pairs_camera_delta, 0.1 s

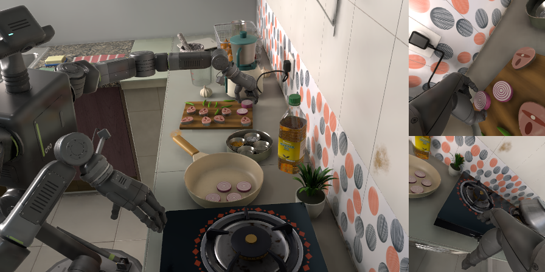R -153 189 920, 6 84 54, 98 6 -20, 96, tips 15 -12 123, 21 106 124, 4 106 125, -13 107 122, -28 104 102. L 181 -147 1671, 12 71 70, -97 -8 24, 31, tips 15 -14 124, 15 -78 125, 7 -44 74, -10 -41 66, -21 -39 60. Base. Camera 1631, -7 -84 -54

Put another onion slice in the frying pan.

R: position x=+0 y=+0 z=+0 | L: position x=-1 y=+1 z=+1 grip=-5 thumb thumb_x=+0 thumb_y=-3 thumb_z=+0 index index_x=+0 index_y=+5 index_z=+0 middle middle_x=+0 middle_y=+0 middle_z=+0 ring ring_x=+0 ring_y=+0 ring_z=-1 little little_x=+0 little_y=+0 little_z=+0 | base forward=+0 left=+0 turn_left=+0.0
